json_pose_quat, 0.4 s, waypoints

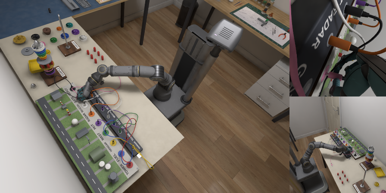R 645 -205 48, 69 -51 -52, 61 79 5, 1, tips 12 29 89, 20 46 93, 5 38 52. Base. Camera 805 411 987, -43 -33 -84, -75 65 13
{"arm": {"position": [0.645, -0.205, 0.048], "rotation": [0.471, 0.294, 0.820, -0.139], "gripper": 0.001, "thumb": [0.012, 0.029, 0.089], "index": [0.020, 0.046, 0.093], "middle": [0.005, 0.038, 0.052]}, "base": [0.000, 0.000, 0.000]}

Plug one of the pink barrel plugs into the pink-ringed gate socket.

{"arm": {"position": [0.642, -0.209, 0.040], "rotation": [0.470, 0.293, 0.821, -0.141], "gripper": 0.000, "thumb": [0.018, 0.052, 0.073], "index": [0.022, 0.022, 0.071], "middle": [0.005, 0.038, 0.053]}}
